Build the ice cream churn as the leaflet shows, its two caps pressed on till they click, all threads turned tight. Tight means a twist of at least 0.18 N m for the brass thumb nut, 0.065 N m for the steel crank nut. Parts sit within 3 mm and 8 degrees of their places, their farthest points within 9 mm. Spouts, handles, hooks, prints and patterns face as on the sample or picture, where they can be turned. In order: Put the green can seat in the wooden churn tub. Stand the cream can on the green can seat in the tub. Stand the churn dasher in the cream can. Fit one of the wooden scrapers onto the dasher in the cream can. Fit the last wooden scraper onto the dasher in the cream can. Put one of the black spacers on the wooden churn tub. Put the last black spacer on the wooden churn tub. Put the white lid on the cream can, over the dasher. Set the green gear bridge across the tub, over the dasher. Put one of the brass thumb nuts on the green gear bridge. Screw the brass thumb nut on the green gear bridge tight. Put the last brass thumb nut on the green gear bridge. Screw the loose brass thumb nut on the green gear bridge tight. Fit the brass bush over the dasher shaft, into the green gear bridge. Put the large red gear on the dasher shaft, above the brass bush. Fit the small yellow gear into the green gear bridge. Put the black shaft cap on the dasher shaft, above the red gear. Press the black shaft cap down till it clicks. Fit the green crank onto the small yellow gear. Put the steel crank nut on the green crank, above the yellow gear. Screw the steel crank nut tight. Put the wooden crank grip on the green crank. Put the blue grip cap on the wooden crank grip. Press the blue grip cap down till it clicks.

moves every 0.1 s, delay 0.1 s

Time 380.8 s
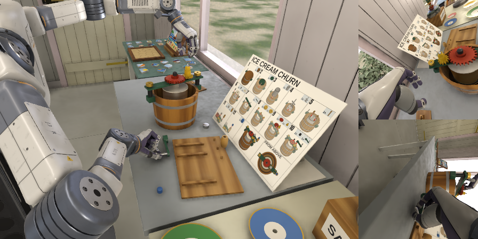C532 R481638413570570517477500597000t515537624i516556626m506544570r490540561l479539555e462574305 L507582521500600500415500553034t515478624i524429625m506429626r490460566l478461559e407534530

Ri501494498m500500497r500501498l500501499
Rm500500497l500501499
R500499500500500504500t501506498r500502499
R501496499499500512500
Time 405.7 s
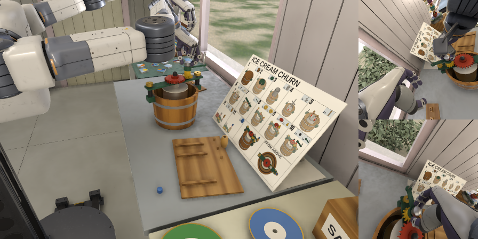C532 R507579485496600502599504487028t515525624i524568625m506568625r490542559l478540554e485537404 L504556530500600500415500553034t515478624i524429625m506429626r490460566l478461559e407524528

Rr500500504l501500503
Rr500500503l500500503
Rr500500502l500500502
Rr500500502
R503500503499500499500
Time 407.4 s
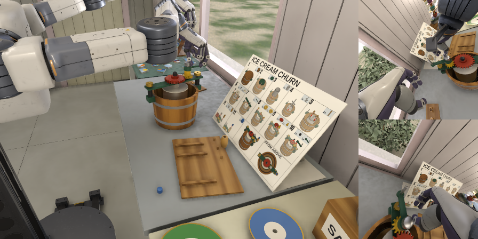C532 R513579480500600500599500486023t512531623i524568625m506568625r490540566l478539560e486537401 L504556530500600500415500553034t515478624i524429625m506429626r490460566l478461559e407524528

R487501514t501493501
R494500517t502494501
R501500518t504497501
R509501515t505500501
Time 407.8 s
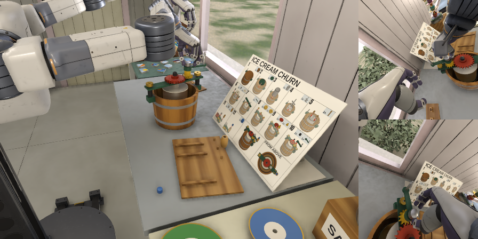C532 R509579485500600500599500487032t511522624i524568625m506568625r490540566l478539560e483536406 L504556530500600500415500553034t515478624i524429625m506429626r490460566l478461559e408524528

R515501509t505502500
R517501501t502503500
R516500493t500504499
R512500487t499504499
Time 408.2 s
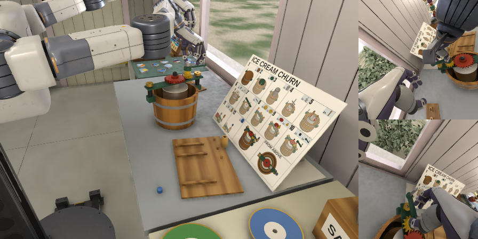C532 R514579488500600499599500487032t517522625i524568625m506568625r490540566l478539560e482536408 L504556530500600500415500553034t515478624i524429625m506429626r490460566l478461559e407524528

R507500483t497505499
R499500481t494504499
R490500482t492501500
R483501489t493496501
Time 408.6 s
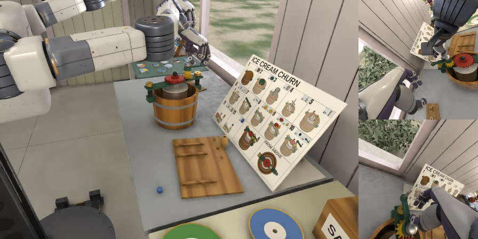C532 R517579484500600500599500486023t519531623i524568625m506568625r490540566l478539560e485537404 L504557531500600499415500553034t515478624i524429625m506429626r490460566l478461559e407524528

R480501498t495494501
R482501507t498493501
R487501514t500493501e493495514
R494500517t502494501e491495517
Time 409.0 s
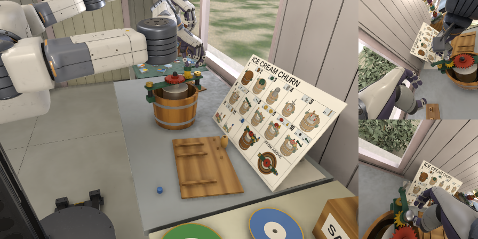C532 R510579482500600500599500487026t510527624i524568625m506568625r490540566l478539560e485537403 L504556530500600500415500553034t515478624i524429625m506429626r490460566l478461559e408524528

R503499517t504497501
R509500514t505500501
R515501509t505502500
R517501502
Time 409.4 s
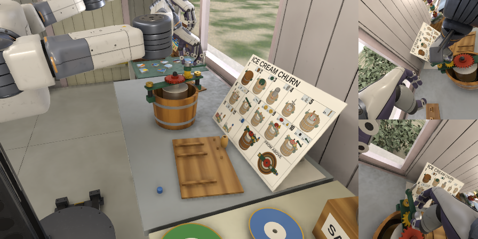C532 R510579487500600500599500487032t513521625i524568625m506568625r490540566l478539560e482536407 L503556530500600500415500553034t515478624i524429625m506429626r490460566l478461559e407524528

R517500494t502504499
R514500486t500504499
R510500480t499505499
R503500477t495504500
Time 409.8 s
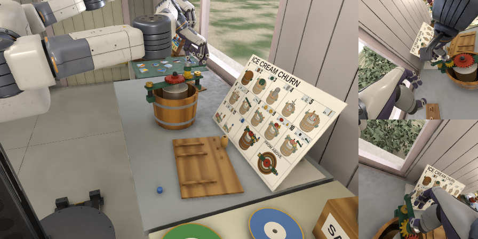C532 R516579486500600500599500487028t521525624i524568625m506568625r490540566l478539560e484537405 L504557531500600499415500553034t515478624i524429625m506429626r490460566l478461559e407524528

R490500479t493500500
R480500487t494498501
R475500498t498498500
R478500509t500498500e496498507
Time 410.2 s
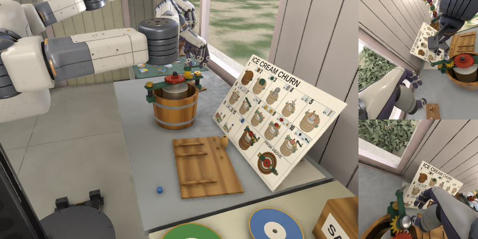C532 R513579479500600500599500487026t514527624i524568625m506568625r490540566l478539560e487537399 L504556530500600500415500553034t515478624i524429625m506429626r490460566l478461559e407524528

R484501518t501499500e491496517
R492500518t501499500
R497500512
hold
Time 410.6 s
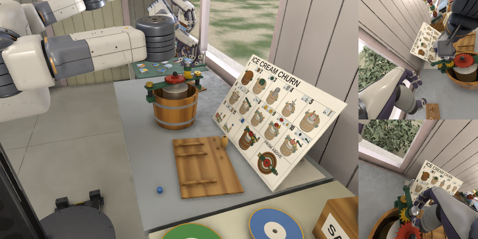C532 R507580485500600499599500487028t514526624i524568625m506568625r490540566l478539560e484536405 L504557530500600500415500553034t515478624i524429625m506429626r490460566l478461559e407524528

hold
hold
R507500505
R513500510
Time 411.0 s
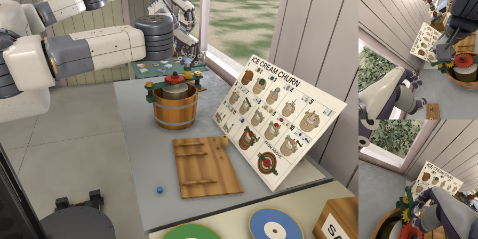C532 R507579485500600500599500487028t515525624i524568625m506568625r490540566l478539560e483536406 L504556530500600500415500553034t515478624i524429625m506429626r490460566l478461559e407524528

R517501510
R518501504
R518501496t501504500
R516500489
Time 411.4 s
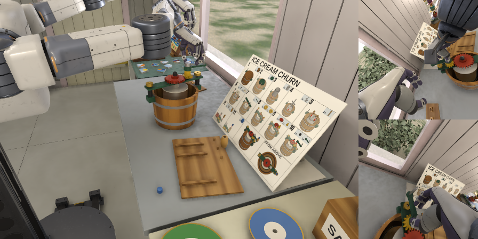C532 R513579488500600500599500487031t516522625i524568625m506568625r490540566l478539560e482536408 L503556531500600500415500553034t515478624i524429625m506429626r490460566l478461559e407524528

R509500484t498505499
R502500481
R492501483t494500500
R486501487500500500500t494497501
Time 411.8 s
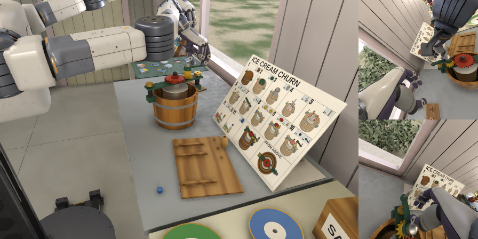C532 R517579484500600500599500486023t518530623i524568625m506568625r490540566l478539560e484537404 L504557530500600500415500553034t515478624i524429625m506429626r490460566l478461559e407524528

R482501495t496494501
R481501503t498493501
R482501511t500493501e494496512
R485501516t502494501
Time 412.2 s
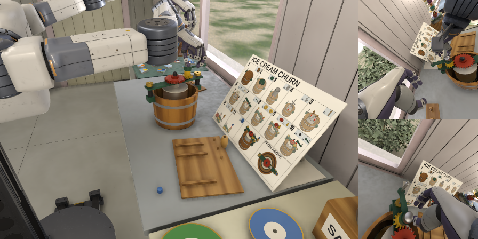C532 R511580481500600500599500486026t511527624i524568625m506568625r490540566l478539560e485537402 L504556530500600500415500553034t515478624i524429625m506429626r490460566l478461559e407524528

R491500513
R497499506t503499500
Rt502502500
hold
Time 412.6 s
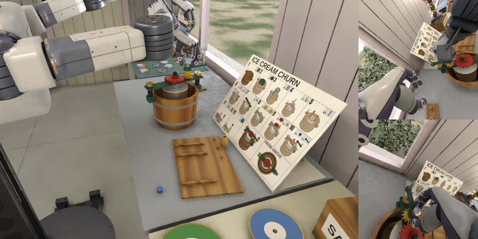C532 R507580485500600500599500487030t514523625i524568625m506568625r490540566l478539560e484536405 L504556530500600500415500553034t515478624i524429625m506429626r490460566l478461559e408525528

hold
R500500500500480500500
R500500500500460500500
R501500498500445500500e522503452
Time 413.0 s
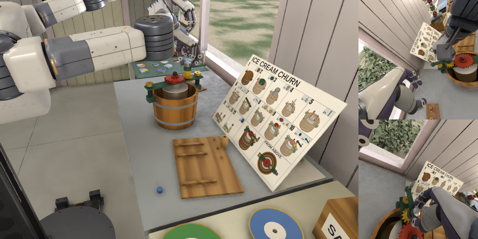C532 R507580485500600500600500492028t515525625i524568625m506568625r490540566l478539560e484536404 L504556530500600500415500553034t515478624i524429625m506429626r490460566l478461559e408525528

R500500497500443500500
R500500498500444500500
R499500500500444500500
R500500501500445500500
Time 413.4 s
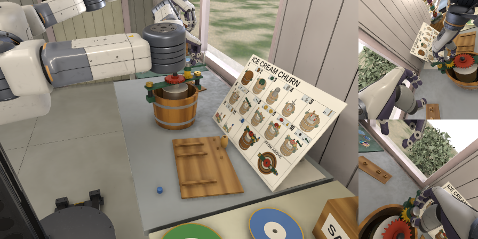C532 R507580484500600499580500560028t515525625i524568625m506568625r490540566l478539560e491539387 L504556530500600500415500553034t515478624i524429625m506429626r490460566l478461559e408525528

R500500500500445500500e504511485
R501500500501447501500
R501499500501448501500t500503500i500498500m500498500
R501500501500448501500t500506500i500495500m500495500
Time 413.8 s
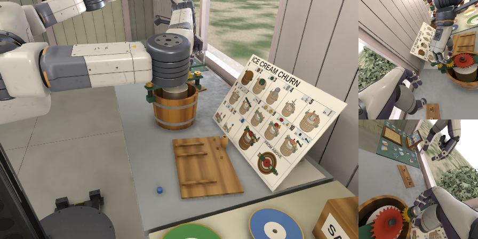C532 R507580485500600499515501599028t515525625i524568625m506568625r490540566l478539560e493545382 L504556530500600500415500553034t515478624i524429625m506429626r490460566l478461559e408525528

R500500501500446500500i500495500
R499501501500458500500t500505500i500495500m500495500
R499500500501478500500t500505498i499497499m500498499
R500500499500507499500t501515495i499495498m500495497r500500497l501501498
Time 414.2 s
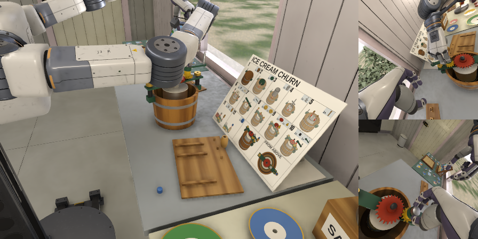C532 R507580485500600500456500590019t515529625i524563626m506563625r490540566l478539560e490547392 L504557530500600500415500553034t515478624i524429625m506429626r490460566l478461559e408525528

R500500499500532499500t502523492i498492497m500492496e509497472
R500500499500547499500t503523492i498491497m500491496r500500497l501501497
R499499500501551500500i498490497r500500497
R499500501501551500500l501500498
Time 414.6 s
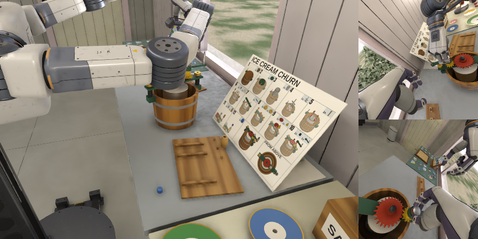C532 R507580485501600499494501600017t515532624i524563625m506563625r490540563l479540557e493545382 L504556530500600500415500553034t515478624i524429625m506429626r490460566l478461559e408525528

R499499501501552500500r500500497l500500498
R499500501501552500500l500500498
R500500502500553500500m500490496r500501497l500500498e495482517
R500499502500554500500
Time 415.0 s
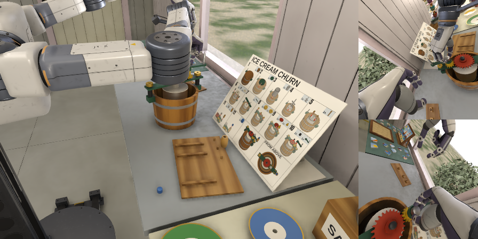C532 R507580485500600500557500582017t514532624i524563625m506563625r490540560l479540554e493539383 L504556530500600500415500553034t515478624i524429625m506429626r490460566l478461559e408525528

R500499502500554500500r500501498l500501498
R500500502500554500500
R500499502500554500500e481492545
R500499502500544500500r500501499l500501498
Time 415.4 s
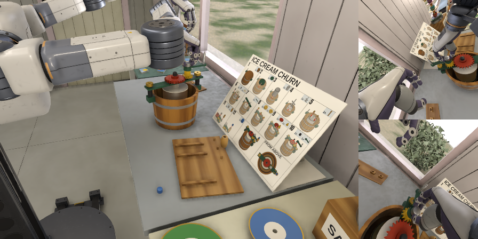C532 R507580485500600500594500535017t514531624i524563625m506563625r490541558l478541553e489536393 L504556530500600500415500553034t515478624i524429625m506429626r490460566l478461559e408525528

R500499501499525499500
R501499501499509500500
Rt506521492m499490496r499501499
hold
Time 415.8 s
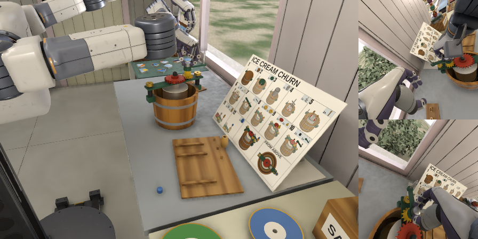C532 R507580485501600500600499496016t513531624i524562625m506563625r490542557l478542551e485535403 L504556530500600500415500553034t515478624i524429625m506429626r490460566l478461559e408525528

Rt504517495i499493498m500493497
R501499500t501506498i500498499m501498499r501500500
R501499500500497501500t499499500i500501500m501501500
R501500500500481501500t499497500i500503500m500503500
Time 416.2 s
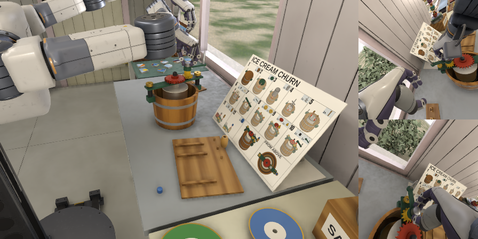C532 R507580485501600500600499496017t514531624i524563625m506563625r490543556l478542551e485535403 L504556530500600500415500553034t515478624i524429625m506429626r490460566l478461559e408525528

R501500500500462501500t499497500i500504500m500504500
R501500499499449500500i500503500e518503456
R501500498499447500500t500499500
R500500499500446501500
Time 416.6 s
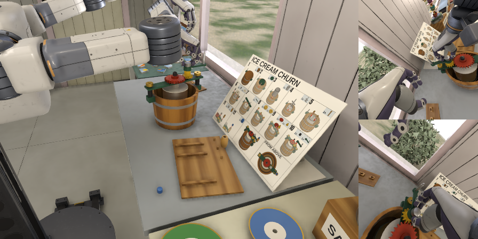C532 R508579485501600499590500543026t513526624i524567625m506567625r491543556l478542551e491536389 L504556530500600500415500553034t515478624i524429625m506429626r490460566l478461559e408525528

R499501500500447501500t501499500r500498502l500499502
R500501500500447501500i500501500r499499504l501498505
R500500500500448501500t502499500m500501500l500499504e503513488 Le500501500
R501500500500448501500r500499506l501499506
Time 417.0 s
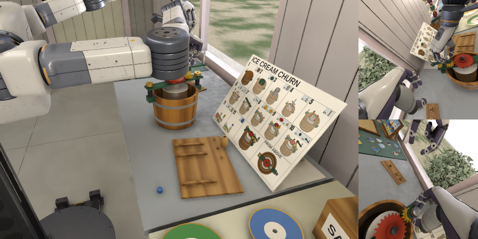C532 R507580485501600499551501586027t513526624i524567625m506567625r490541558l478540553e493540382 L504556530500600500415500553034t515478624i524429625m506429626r490460566l478461559e408525528

R500500500501449501500t501503500i500497500m500497500r500499506l501499505
R500501500500448501500t500505500i500496500m500496500r500499505
R500500500500448500500i500496500m500496500
R500500501501462500500t500504500i500496500m500496500
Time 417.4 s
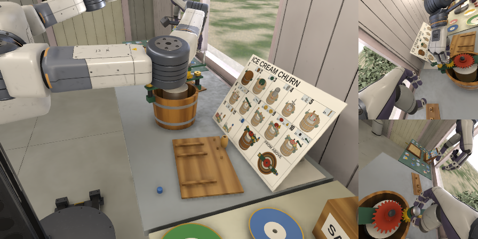C532 R507580485500600499486501599023t515528624i524565625m506566625r490540565l479539559e492545384 L504556530500600500415500553034t515478624i524429625m506429626r490460566l478461559e408525528

Rt500501500i500499500m500499500
R500500500500510500500t501510497i499496499m500497499r500500499l500500499
R500500499499534499500t502519494i498493498m499494497r500500497l500500497e509493471
R499500499500548499500t502523492i498491497m499491496l501500497
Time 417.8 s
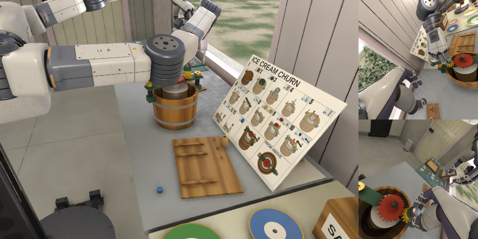C532 R508580485500600499464501593019t515530624i524563625m506563625r490540565l479539559e491546388 L504557530500600500415500553034t515478624i524429625m506429626r490460566l478461559e408525528

R499500500501551499500i499490497r500500497
R499500501501551500500i499488496m500490496r500500497l501501497
R499500502501552500500
R499500502500552500500r500500497l500500498
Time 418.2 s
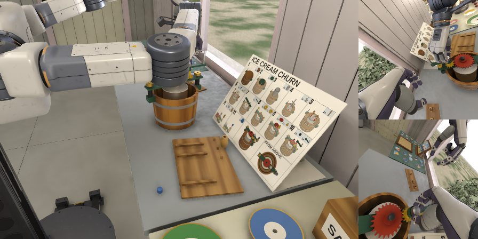C532 R507580485501600499520501598017t514531624i524563625m506562624r490540562l479539556e493542380 L504556530500600500415500553034t515478624i524429625m506429626r490460566l478461559e408525528

R499500502500553500500t503521493r500501497l500500498
R499500502500554500500e491484529
R500500502500554500500
R500500502500554500500i498490497m500491497r500501498l500501499
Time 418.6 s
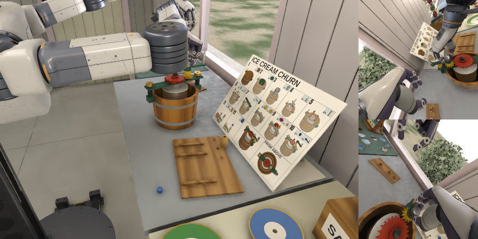C532 R507580485500600500583500556017t514531624i524562625m506562624r490541558l479540553e490534389 L504556530500600500415500553034t515478624i524429625m506429626r490460566l478461559e408525528

R500500502500554500500e480493548
R500499502500542499500t504522492l500501499
R500499502499524499500t505522492m499491496r499501499l500501499
hold
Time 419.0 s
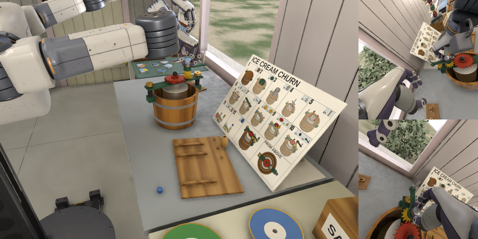C532 R507580485501600500600499499017t513531624i524562625m507562625r490541557l478541552e485533402 L503556530500600500415500553034t515478624i524429625m506429626r490460566l478461559e408525527

hold
hold
R501500500t503516495i499493497m500494497r500501500
R502500500500497501500t501505499i500498499m500498499r500501500
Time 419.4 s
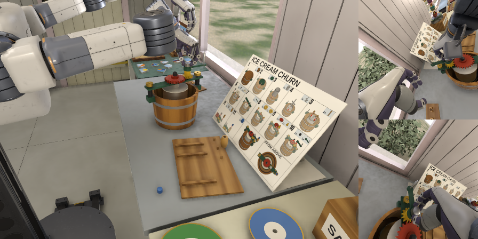C532 R507580485501600500600499496017t514531624i524562625m506562625r490542556l478541551e485533403 L504556530500600500415500553034t515478624i524429625m506429626r490460566l478461559e408525527

R502500500500481501500t500499500i500501500m500501500r500499500
R501500500500462501500t500497500i500503500m500504500r500499500
R501500499499450501500t500497499i500505500m500505500
R501500499499447501500t500498500e516507458
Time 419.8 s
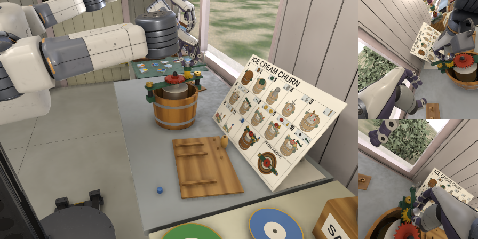C532 R507580485501600500598499518021t514528624i524564625m506564625r490542556l478541551e487533397 L503556530500600500415500553034t515478624i524429625m506429626r490460566l478461559e408525528

R500500499500446501500r500499502l500499501
R499500500500446501500r500498503l501498502
R500501500500447500500t501500500r500499505l501498505
R501500500500448500500
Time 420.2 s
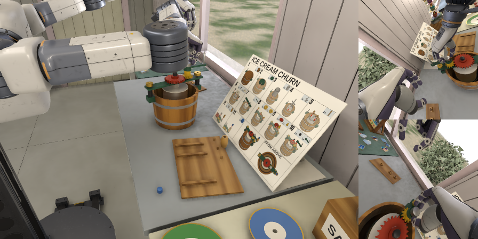C532 R507580485500600499564501577027t514526624i524568625m506567625r490540558l478540552e492537383 L504556530500600500415500553034t515478624i524429625m506429626r490460566l478461559e407524528

R501500500500449501500r500500503
R501500500500449501500t501503500i500498500m500497500r500500505l500500504
R500500500500448501500t500504500i500497500m500496500
R500500501501448501500t500504500i500497500
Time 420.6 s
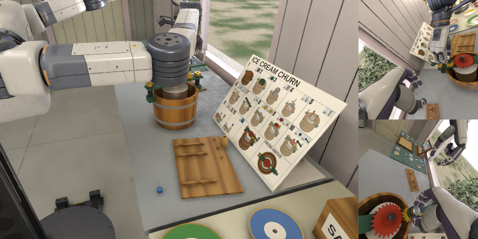C532 R507579485501600499503501600026t515527624i524567625m506567625r490540563l479539557e493543382 L504556530500600500415500553034t515478624i524429625m506429626r490460566l478461559e407524528

R499500501501461501500t500504500i500497500m500496500
R499501500501481500500i500501500m501496500
R500500499500511499500t501506499i499499500m500499500r500500499e505496490
R500500499499534499500t501515495i499495498m500496497r500500497l500500498
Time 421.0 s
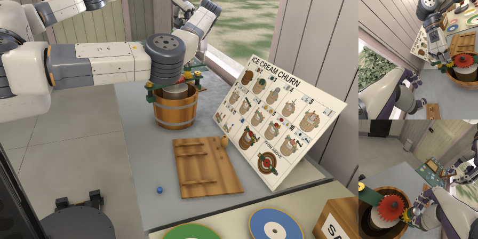C532 R507579485500600500455500589020t515529625i524565625m506563625r490540566l479539559e490546391 L504557530500600500415500553034t515478624i524429625m506429626r490460566l478461559e408525528

R500500499500548499500t503523492i498490497m499492496l501500497
R499500500501551499500t503518494i499491498r500500497
R499500501501551500500t503519493i499490497m500491496r500500497l501501497
R499499502501551500500r500500497e500476497
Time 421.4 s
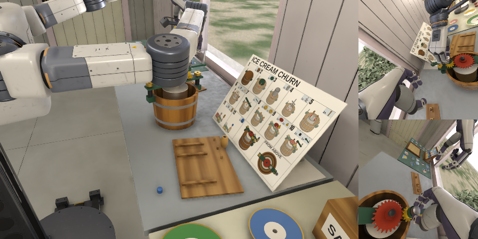C532 R507580484501600499512501599017t515532624i524565625m506562624r490540563l479539557e493541380 L504556530500600500415500553034t515478624i524429625m506429626r490460566l478461559e408525527

R499499502501540500500t503520493i498489497m500490496r500500497l500500498
R499499502501522500500r500501497l500500498
R500499501
Rr500501498l500501498
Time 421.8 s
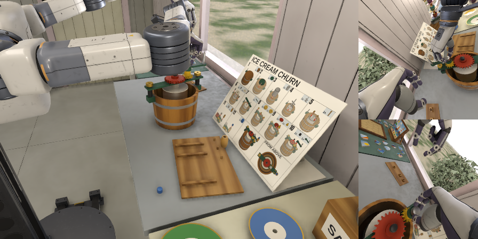C532 R507580485501600500553500585016t513532624i524563625m506562624r490540559l479540554e493536381 L504556530500600500415500553034t515478624i524429625m506429626r490460566l478461559e408525528

hold
R500499501500505500500
R500500501500521500500t506521492r500501499l500501499
R500500501500539500500
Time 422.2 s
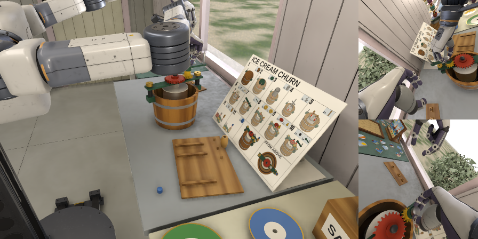C532 R507580485500600500557500582016t513532624i523563625m506562624r490541557l478541552e493536382 L504556530500600500415500553034t515478624i524429625m506429626r490460566l478461559e408525528

R500500502500551500500e489485534
R500499502500555500500t507521493r499501499
R500499502499555499500
R500500501499550499500t511521493i499493498
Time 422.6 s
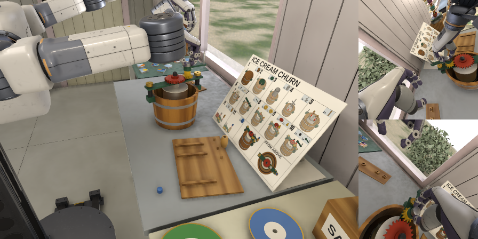C532 R507580485500600500594500533016t509532623i523562625m506563625r490542556l478542551e488532395 L504556530500600500415500553034t515478624i524429625m506429626r490460566l478461559e408525528

R500499500499533499500t514522493
R500499500500516500500t518522493m499488495
hold
Rt520521492i497493497
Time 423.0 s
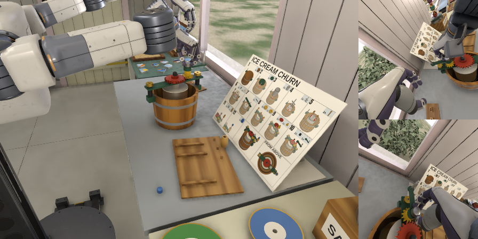C532 R507580485501600500600499497014t505533623i525561625m506563625r490542556l478542551e485532402 L504556530500600500415500553034t515478624i524429625m506429626r490460566l478461559e408525528

Rt517521493i498493498m500489496
Rt510510498i499497499m500495498
Rt500499500i500501500m500501500
Rt500498500i500503500m500502500
Rt501496500i500505500m500504500
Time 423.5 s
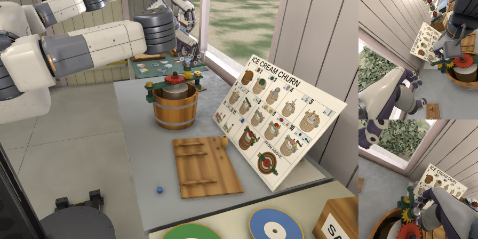C532 R507580485501600500600499497016t504532623i525562625m506564625r490542556l478542551e485532402 L504556530500600500415500553034t515478624i524429625m506429626r490460566l478461559e408525528

Rt505492501i500507500m500507500r500499502l500499501
Rt509492501i499505500r500499504l501497503
Rt508495501i499503501m500502500r501497505l501498505
Rr500499506
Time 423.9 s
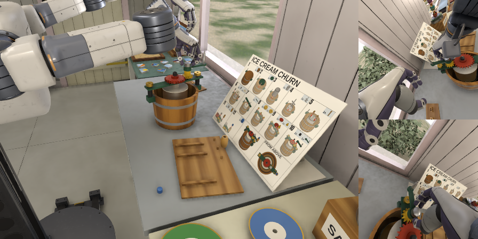C532 R507579485500600500600500496032t512523624i524569625m506570625r490541560l479539554e484532403 L504556530500600500415500553034t515478624i524429625m506429626r490460566l478461559e408525528

Rt503501500l500500502
Rr500501503l500500502
Rr500500502
Rr500500502l501500502
Rt500500501
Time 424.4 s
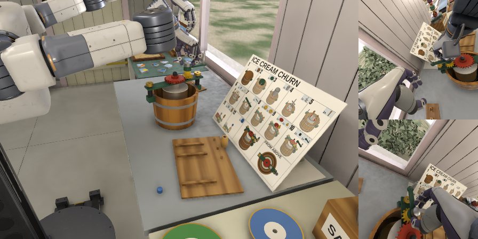C532 R507579485500600500600500496031t515524624i524569626m506569625r490540565l479539558e484532403 L504556530500600500415500553034t515478624i524429625m506429626r490460566l478461559e408525528

R500498500t500498501i500502500m500502501l500500502
R500487500l500500501
R502477496m500502500
R509475484500499500500e506485482
R517484469e513489467
